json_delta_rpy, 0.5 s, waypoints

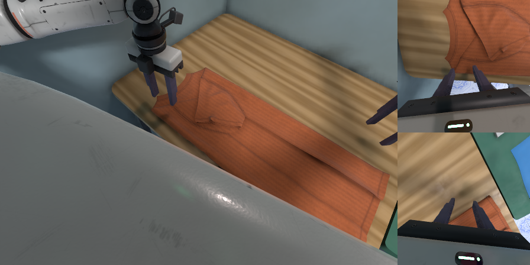R 589 -277 876, -2 -2 -100, -83 -55 2, 56. L 408 303 879, -1 0 -100, -2 -100 0, 56. Base. Head 29 60. Camera 128 32 1312, 44 24 -87, 48 -88 0

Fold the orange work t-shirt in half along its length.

{"right": {"position": {"x": 17.6, "y": 4.0, "z": 0.1}, "rotation": {"roll": 0.3, "pitch": -0.2, "yaw": -3.3}}, "left": {"position": {"x": -8.9, "y": 18.7, "z": -4.4}, "rotation": {"roll": 0.1, "pitch": 0.5, "yaw": -10.1}}, "base": {"forward": -0.1, "left": 0.0, "turn_left": 0.0}}
